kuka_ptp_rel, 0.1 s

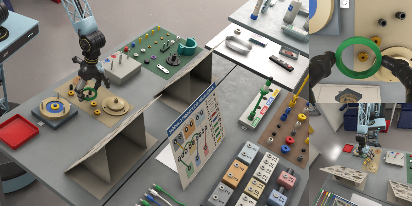R joints -7 25 -17 117 11 39 -92, 626 -69 118, 1 0 -100, 26 97 0, 73, tips 0 -53 176, 30 104 173, 0 43 175, -30 99 175. Torso joints 499. Base. Camera 1143 -1217 1239, -13 73 -67, 93 33 18

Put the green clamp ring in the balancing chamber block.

PTP_REL {A1 1.55, A2 -1.88, A3 -0.54, A4 2.39, A5 -0.45, A6 -0.57, A7 -1.97}
GRIP(58.6)
